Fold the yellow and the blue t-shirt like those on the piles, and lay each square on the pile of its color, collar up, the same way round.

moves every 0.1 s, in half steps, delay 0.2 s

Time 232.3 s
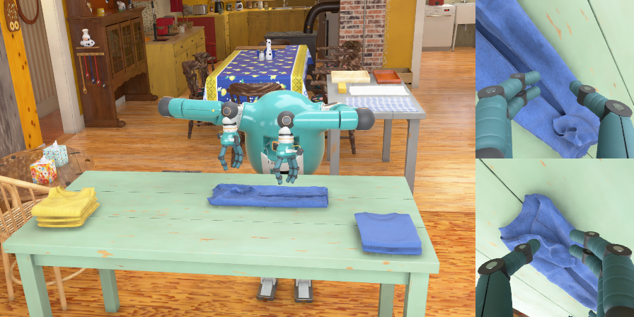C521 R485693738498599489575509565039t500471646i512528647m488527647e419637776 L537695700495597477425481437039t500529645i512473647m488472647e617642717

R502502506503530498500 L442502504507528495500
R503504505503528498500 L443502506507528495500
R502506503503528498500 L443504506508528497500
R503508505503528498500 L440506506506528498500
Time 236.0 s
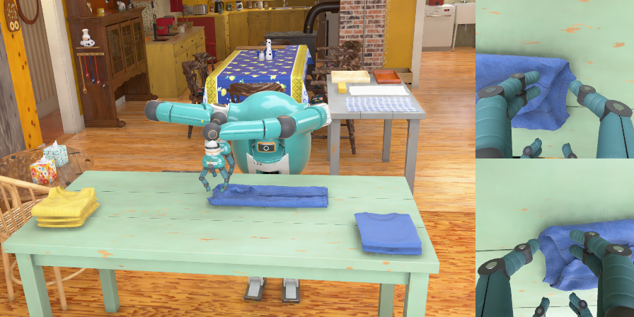C521 R475703741500600500599501484039t500471646i512528647m488528647e406638768 L469703706500600500401500515039t500529645i512472647m488472647e541650728

R497530495499500496500t500501500i500499500m500499500 L498528501499500496500t500499500i500501500m500501500
R495538493499500496500 L497534500501500494500
R495540493499500496500t500502500 L499534498499500496500
R495538493499500496500t500501500 L500534500499502496500t500499500
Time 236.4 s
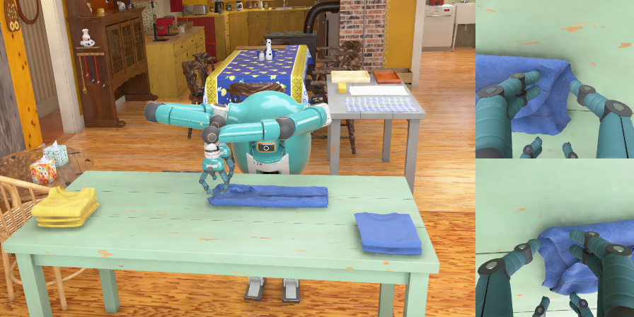C521 R474708740502600500599498484039t500471646i512527647m488527647e405640769 L469707706502600500401502515039t500529645i512473647m488473647e540652728

R495532493498500497500 L498532501499502496500
R497518495498500497500 L498518501
hold
R500500500
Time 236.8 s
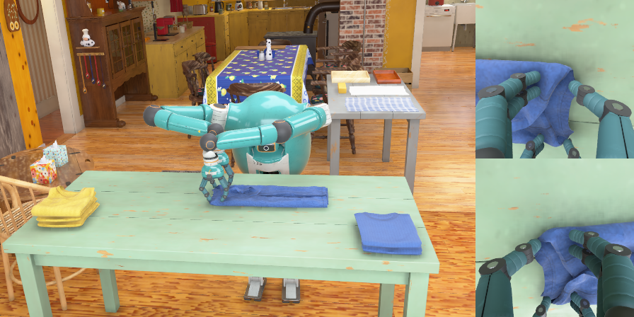C521 R473715739504600499599496484037t500473646i512527647m488527647e404644769 L469714706505600499401505516037t500528645i512473647m488473647e537655730

L500500500
hold
R500502500 L500504500
R500504500 L500506500
R500506500 L500508500
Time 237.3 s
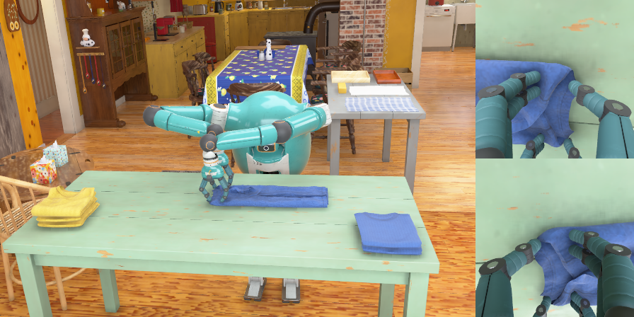C521 R473715739505600499599495484037t500473646i512527647m488527647e403645770 L469714706505600499401505516037t500528645i512473647m488473647e537656730

R500506500 L500508500
R500506500 L502508499
R500506500 L502508499
R500506500 L502508499
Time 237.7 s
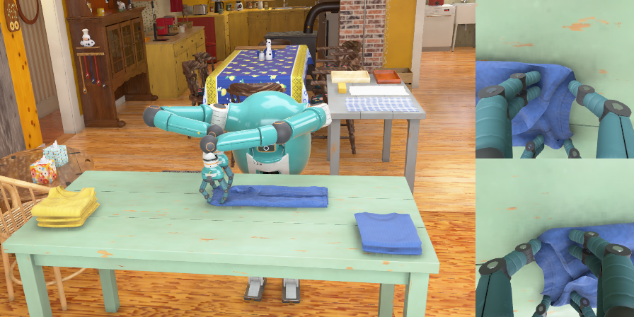C521 R473716739505600499599495484037t500473646i512527647m488527647e403645769 L469716706505600499401505516037t500528645i512473647m488473647e537657730

R500506500 L502510499
R500506500 L502508499
R500506500t500501500m500499500
Rt500506498i500496499m500496499 Lt500493499i500506499m500506499
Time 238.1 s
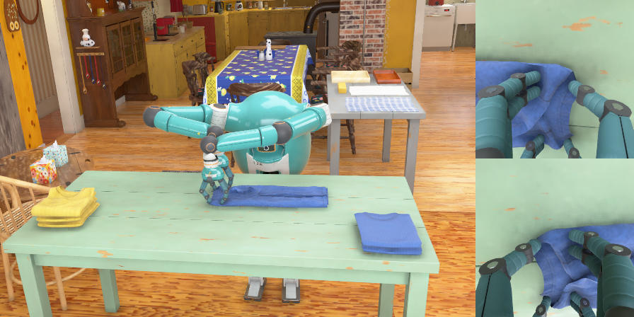C521 R474717739505600499599495484037t500473646i512527647m488526647e403646769 L469716706504600499401504516037t500528645i512473647m488473647e537657729

Rt500511497i500493498m500493498 Lt500486496i500511497m500511497
Rt500513496i500490498m500490498 Lt500480494i500515496m500515496
Rt500512497i500490498m500490498 Lt500483494i500514496m500514496
R498506501t500512496i500489497m500489497 L498504501t500490497i500509498m500509498
Rt500506499i500493499m500493499 L498504501t500499501i500504500m500504500
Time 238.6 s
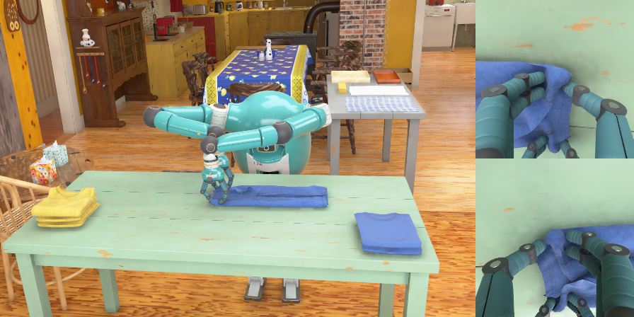C521 R474717739505600499599494484023t500481643i512522645m488521645e403646769 L469717706505600499401505516018t500516642i512481644m488481644e537657729

Rt500501501i500497501m500497501 Lt500503503i500500502m500500502
Rt500498502i500500502m500500502 L499506498t500505503i500499502m500498502
R497506500t500497502m500501502 L499508498t500504503i500498502m500498502
L500508500t500504502
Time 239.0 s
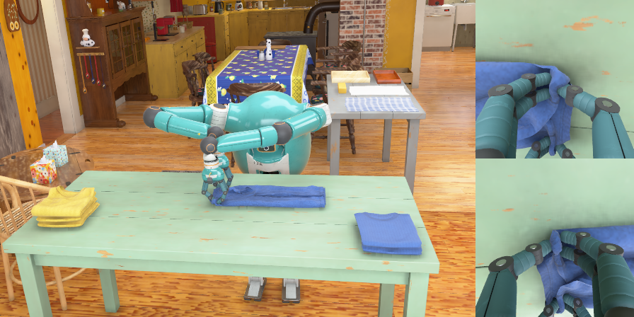C521 R474718739505600499599495484009t500488642i512515644m488513644e403646769 L469717706505600499401505516005t500510641i512488643m488488643e537657729

Rt500498501i500501501m500502501 Lt500504502i500498502m500497502
hold
Rt500498501i500502501m500503501 L500508500t500505502i500496502m500496502
R497506500t500495501i500504501m500505501 Lt500507502i500494502m500494502
Rt500494501i500505502m500507502 L499508498t500508502i500492502m500493502
R500506500t500494501i500505502 Lt500508502i500492502m500492502
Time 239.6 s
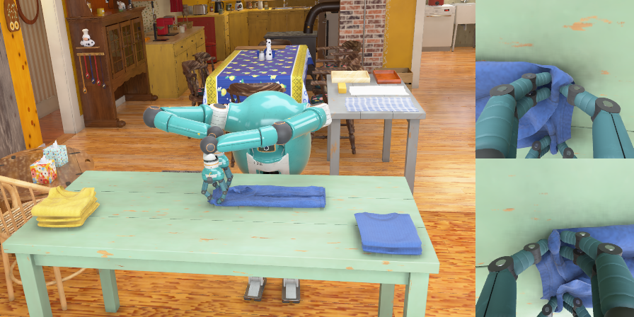C521 R474718739505600499599494484012t500485644i512515645m488513645e403646769 L469717706505600499401505516009t500513644i512487645m488487645e537657729

Ri500505502m500507502 L500508500t500508502i500492502m500492502
Ri500506502m500507501 L502508499t500508502i500493502m500492502
Rt500497501m500507502 L502508499t500508502i500493502m500493502
Rt500499500i500504502m500504501 Lt500504501i500497501m500497501
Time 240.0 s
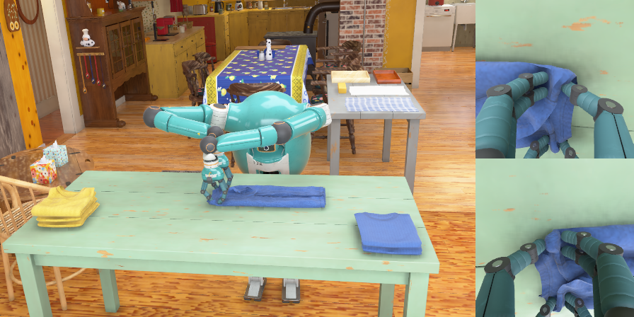C521 R474717739505600499599495484020t500480645i512517645m488517646e403646769 L469716706505600499401505516017t500517644i512483646m488483646e537657730

R500506500t500505499i500498500m500497500 Lt500497500i500503500m500503500
Rt500512496i500493498m500491498 Lt500489497i500508498m500508498
Rt500518493i500488496m500487496 L502508499t500483494i500513496m500513496
R497504500t500517493i500487496m500486495 L500506500t500483493i500514495m500514495
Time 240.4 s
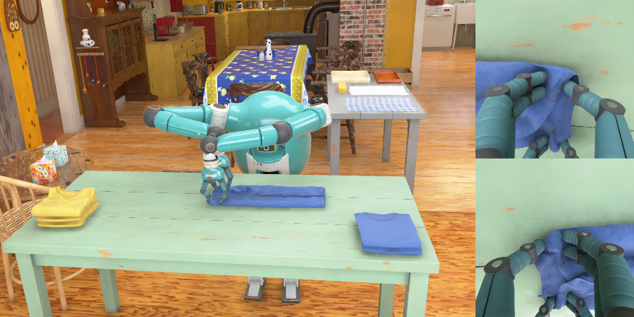C521 R474717739505600499599494484020t500481645i512517645m488518646e403646769 L469716706505600499401505516020t500518644i512482646m488481646e537657730

R497504500i500489497 Lm500511497
R497506500t500507498i500493499m500493499 L498506501t500496499i500506499m500505499
Rt500503499i500495499m500496499 Lt500500501i500503500m500502500
Rt500501500i500497500m500498500 L499506498t500502502i500501501m500500501
Rt500500501i500499501m500500501 L499508498t500503502i500499501m500499502
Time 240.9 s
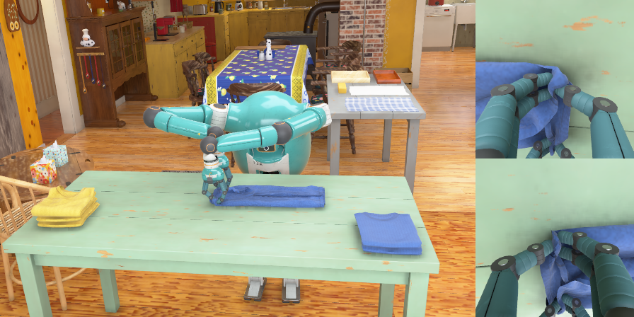C521 R474718739505600499599495484003t500491642i512511644m488510644e403646769 L469717706505600499401505516000t500507641i512490644m488491643e537657730

hold
Rt500505498i500496499m500496499
Rt500508497i500493498m500494498 Lt500499501i500500501m500500501
Rt500513494i500489496m500490496 Lt500494498i500504499m500504499
Rt500515493i500487495m500488496 L500508500t500488495i500509497m500508497
Rt500516492i500486495m500487495 Lt500484492i500513495m500513495
L499506498t500484492i500514495m500513495
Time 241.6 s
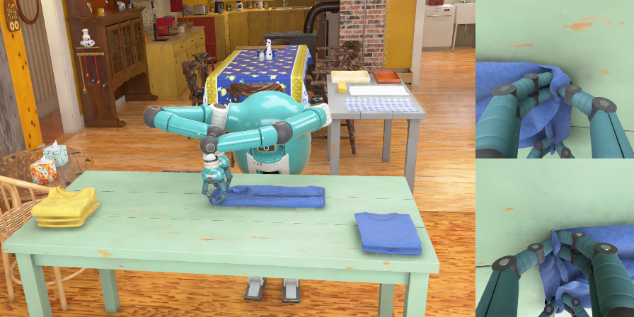C521 R474718739505600499599494484002t500491643i512511645m488509644e403646769 L469717706505600499401505516000t500508643i512491645m488491644e537657730

Rt500517491i500485494m500487494
L497508500i500514494
Lt500484491m500513495
hold
hold
Lm500513494
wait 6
R500502500501500502500 L502504499
R504498499501500504500 L504500499501500502500
R509492499501500504500 L509494499501500504500
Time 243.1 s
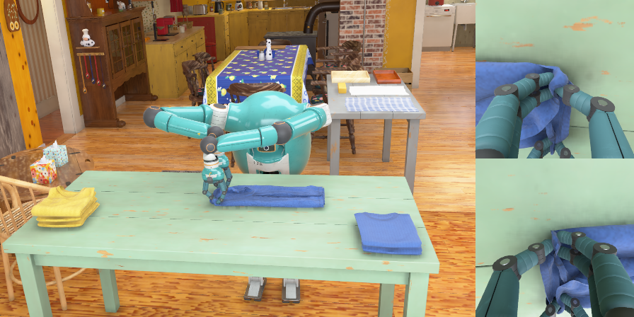C521 R474718739505600499599494484001t500491643i512510645m488509644e403646769 L469717706505600499401505516000t500507643i512492645m488492644e537657730

R513486498501500504500 L513488498502500506500
R518480497502500506500 L518482497502498506500i500514494
R520476498503500508500 L519478496501498509500
R522472497501500509500 L522474497501500509500
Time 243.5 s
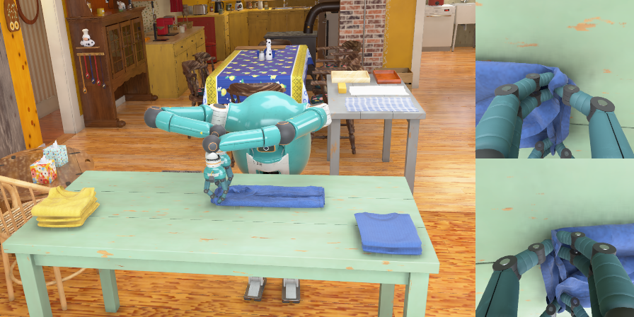C521 R475716738502600499599497484001t500491643i512510645m488509644e405645766 L471715705502600500401502516000t500506643i512492645m488493644e541656727

R527470496501500509500 L527470496502500506500
R529466496 L529466496501500504500
R532464497502500503500 L533464494501500504500
R534462496 L535462495
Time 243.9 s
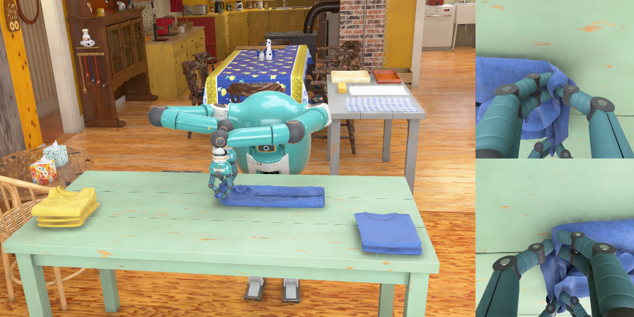C521 R480710738496600501599504484001t500491643i512510645m488509644e412642759 L476709705497600501401497515000t500507643i512492645m488494644e550654722

R537460493500500503500 L535462495501500502500
R538460495501500504500 L535462495502500503500
R539462497e540474477 L537462493502500503500
R540464494500500503500e539472479 L539462492
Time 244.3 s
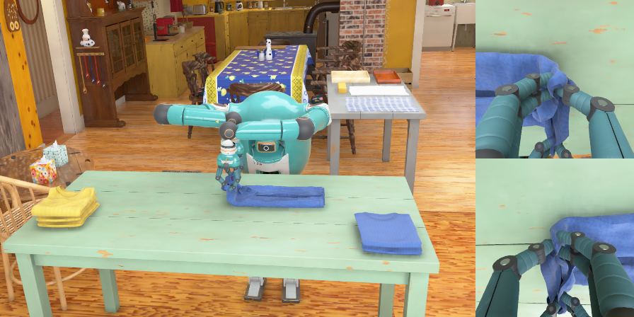C521 R488701737494600501599506484001t500491643i512510645m488509644e419638754 L483701704494600501401494515000t500507643i512492645m488494644e560649718

R537464493500500503500e543472482 L538464495500500503500
R538464495502500503500e543476482 L538466495501500504500
R541466496502500503500 L540466494
R543466494500500503500m500487494 L540466494501500502500
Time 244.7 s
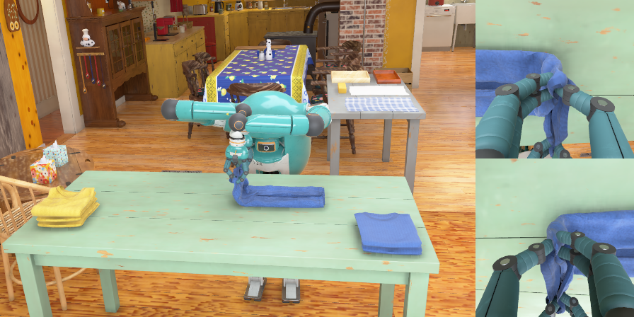C521 R496693736491600501598509485001t500491643i512509645m488509644e428632749 L491692703491600501402491515000t500507643i512492645m488494644e569646716

R543466494500500503500 L541466493502500503500
R543466494500500503500 L543464494502500503500
R544464493500500503500 L544464493500500503500
R544464493500500503500 L544464493500500503500
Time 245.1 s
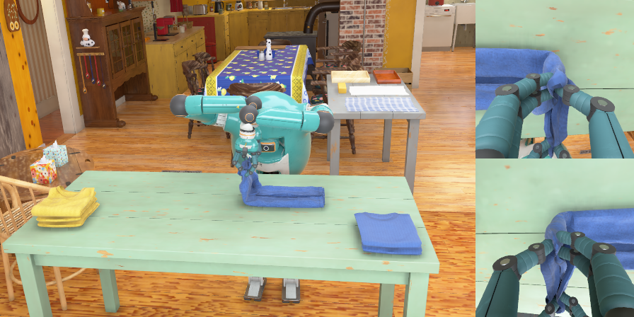C521 R505685734489599502598512485001t500491643i512509645m488509644e438628745 L500685701489599502402489515000t500507643i512492645m488494644e578643715

R543468494501500502500 L540468494
R525480497501500502500 L524480495501500502500
L509494499
R500500500
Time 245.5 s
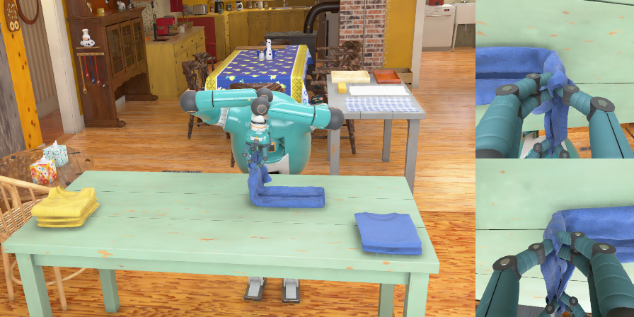C521 R515677733487599502598514485001t500491643i512509645m488509644e449624743 L510677700487599502402487515000t500507643i512492645m488494644e587640716

hold
hold
hold
R519484496 L518484497
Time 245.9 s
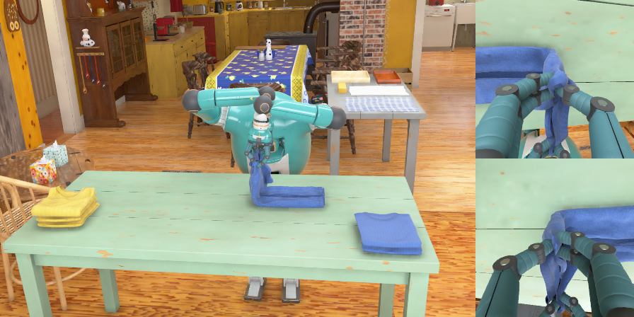C521 R516677733486599503598514485001t500491643i512509645m488509644e450623743 L511676700486599502402486515000t500507643i512492645m488494644e589640716

R540472494 L537472493
R550476494500500503500e550480499 L547476494501500502500
R547488494 L547490494
R546500492500500503500 L546502492500500503500
